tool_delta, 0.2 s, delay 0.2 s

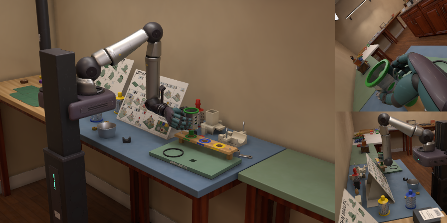R 104 720 2003, 96 17 -21, -22 0 -98, 56, tips 15 10 124, 21 82 125, 4 82 125, -13 81 121, -28 78 109. Base. Camera 1759, 0 32 95, 100 0 0

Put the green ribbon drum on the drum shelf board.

R490501501500499498486t502530495i500485498m500489498r500496499l500500500
